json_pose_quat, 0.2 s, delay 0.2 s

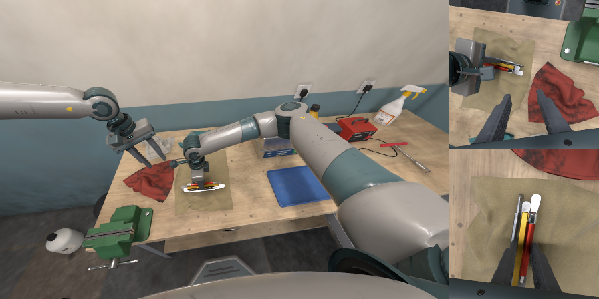R 499 51 929, -1 1 -100, 100 -1 -1, 26. L 524 205 1111, 0 -21 -98, -35 92 -20, 49. Base. Head -8 48. Camera 135 -9 1577, 66 -9 -75, -14 -99 0
{"right": {"position": [0.499, 0.051, 0.929], "rotation": [0.004, -0.711, -0.703, 0.000], "gripper": 0.026}, "left": {"position": [0.524, 0.205, 1.111], "rotation": [0.018, 0.175, -0.979, 0.105], "gripper": 0.049}, "base": [0.000, 0.000, 0.000], "head": [-0.140, 0.839]}

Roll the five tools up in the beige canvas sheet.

{"right": {"position": [0.500, 0.051, 0.929], "gripper": 0.020}, "left": {"rotation": [0.018, 0.175, -0.979, 0.104]}}
